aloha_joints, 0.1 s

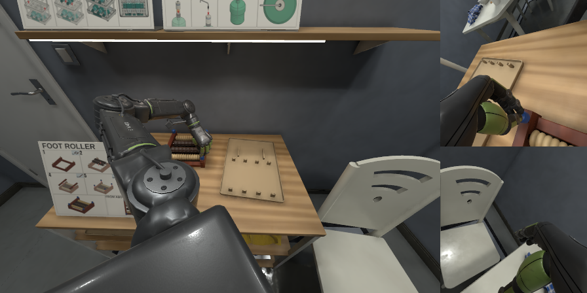R joints 107 50 -72 114 -100 98 -118, 454 -187 381, 0 0 -100, 100 0 0, 96, tips 15 -12 123, 21 106 124, 4 106 125, -13 107 122, -28 104 102. L joints 78 106 -101 81 134 -79 -112, 220 570 91, 0 0 -100, -27 96 0, 0, tips 15 -42 124, 24 -51 125, 6 -50 125, -10 -40 66, -21 -39 59. Torso joints 366. Base. Head 62 42. Camera 60 76 601, 35 65 -67, 88 -47 0
[1.367, 1.852, -1.770, 1.405, 2.340, -1.383, -1.960, 0.00, 0.015, -0.042, 0.124, 0.024, -0.051, 0.125, 0.006, -0.050, 0.125, -0.010, -0.040, 0.066, -0.021, -0.039, 0.059, 1.873, 0.873, -1.253, 1.996, -1.749, 1.705, -2.065, 1.00, 0.015, -0.012, 0.123, 0.021, 0.106, 0.124, 0.004, 0.106, 0.125, -0.013, 0.107, 0.122, -0.028, 0.104, 0.102, 0.366, 0.000, 0.000, 0.000, 1.083, 0.735]

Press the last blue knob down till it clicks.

[1.364, 1.845, -1.786, 1.398, 2.348, -1.370, -1.973, 0.00, 0.017, -0.056, 0.118, 0.021, -0.045, 0.122, 0.006, -0.044, 0.121, -0.010, -0.040, 0.063, -0.021, -0.039, 0.057, 1.873, 0.872, -1.253, 1.995, -1.749, 1.706, -2.065, 1.00, 0.015, -0.012, 0.123, 0.021, 0.106, 0.124, 0.004, 0.106, 0.125, -0.013, 0.107, 0.122, -0.028, 0.104, 0.102, 0.366, 0.000, 0.000, 0.000, 1.082, 0.734]
